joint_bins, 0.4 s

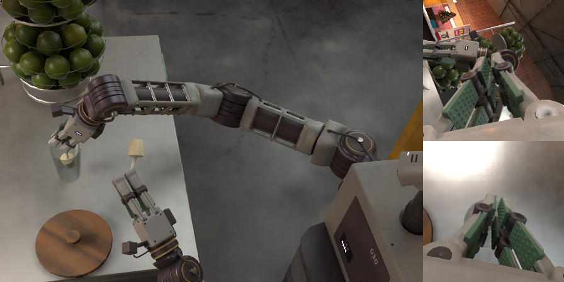R joints 88 39 -55 71 -128 97 -141, 778 -372 135, 50 -19 -84, -34 -94 1, 6. L joints 58 16 -53 96 -55 -1 -153, 637 -172 227, 42 -79 45, -14 43 89, 6. Torso joints 492. Camera 683 498 1190, -20 -61 -77, -98 18 11

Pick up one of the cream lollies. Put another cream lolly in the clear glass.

125 130 127 130 128 126 129 1 128 128 128 128 128 128 128 1 128
